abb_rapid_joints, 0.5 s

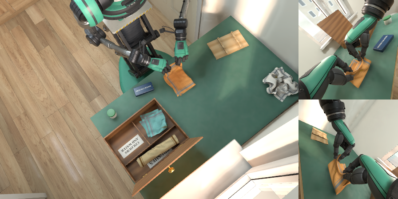R joints -12 2 -16 124 -156 56 151, 398 -14 903, 27 25 -93, 70 61 37, 0, tips 17 40 125, 24 51 126, 8 49 126, -10 43 56, -22 42 51. L joints 8 42 -35 126 27 -53 14, 402 65 905, 18 -14 -97, -77 60 -22, 0, tips 16 -38 126, 25 -53 127, 9 -52 127, -10 -43 56, -22 -42 51. Torso joints 333. Base. Camera 951 -352 2203, -34 11 -93, 59 80 -12
T_ROB_R: MoveAbsJ [-12.4,2.3,-16.4,124.3,-155.7,56.5,150.8], vmax, fine, tool0;
T_ROB_R: g_MoveTo 0.0;
T_ROB_R: Set_thumb [17.3,40.1,125.5];
T_ROB_R: Set_index [24.5,50.8,125.9];
T_ROB_R: Set_middle [8.0,49.3,125.8];
T_ROB_R: Set_ring [-10.1,43.2,55.8];
T_ROB_R: Set_little [-21.9,41.7,50.5];
T_ROB_L: MoveAbsJ [8.4,41.6,-35.5,126.3,26.7,-52.5,14.0], vmax, fine, tool0;
T_ROB_L: g_MoveTo 0.0;
T_ROB_L: Set_thumb [16.3,-37.7,126.0];
T_ROB_L: Set_index [24.6,-53.0,126.5];
T_ROB_L: Set_middle [9.0,-51.9,127.0];
T_ROB_L: Set_ring [-10.3,-43.2,55.9];
T_ROB_L: Set_little [-21.9,-42.1,50.8];
Set_torso [332.8];
Set_base [0.0,0.0,0.0];

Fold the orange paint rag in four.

T_ROB_R: MoveAbsJ [2.7,3.8,-16.9,111.8,-152.9,62.6,159.1], vmax, fine, tool0;
T_ROB_R: Set_thumb [17.7,64.4,115.3];
T_ROB_R: Set_index [20.3,38.2,121.0];
T_ROB_R: Set_middle [4.8,38.8,119.4];
T_ROB_R: Set_ring [-10.3,43.4,55.7];
T_ROB_R: Set_little [-21.2,41.0,51.1];
T_ROB_L: MoveAbsJ [19.3,37.3,-36.6,112.7,39.8,-53.5,7.9], vmax, fine, tool0;
T_ROB_L: Set_thumb [17.6,-64.4,115.8];
T_ROB_L: Set_index [20.6,-39.6,121.2];
T_ROB_L: Set_middle [5.2,-38.4,119.6];
T_ROB_L: Set_ring [-10.6,-42.6,55.7];
T_ROB_L: Set_little [-21.2,-41.3,51.5];
Set_base [0.1,0.0,0.0];
